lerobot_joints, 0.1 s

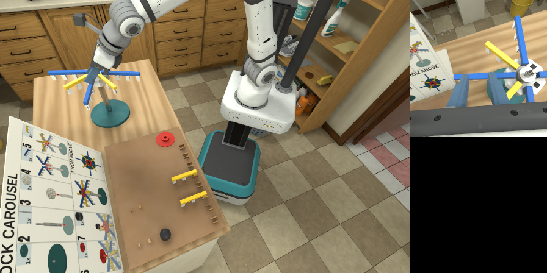R joints 49 17 96 -20 30 -150, 452 -511 1157, 27 -58 -77, -90 -43 0, 30. Torso joints 494. Base. Camera 892 -51 1605, -60 -10 -80, -28 96 9
{"j1.pos": 49.0, "j2.pos": 16.5, "j3.pos": 96.2, "j4.pos": -20.2, "j5.pos": 30.1, "j6.pos": -150.2, "grip.pos": 27, "t1.pos": 494.1, "forward.pos": 0.0, "left.pos": 0.0, "turn_left.pos": 0.0}

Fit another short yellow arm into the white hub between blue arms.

{"j1.pos": 43.7, "j2.pos": 12.4, "j3.pos": 101.9, "j4.pos": -24.1, "j5.pos": 30.5, "j6.pos": -143.9, "grip.pos": 27, "t1.pos": 494.1, "forward.pos": 0.3, "left.pos": 0.0, "turn_left.pos": 0.0}
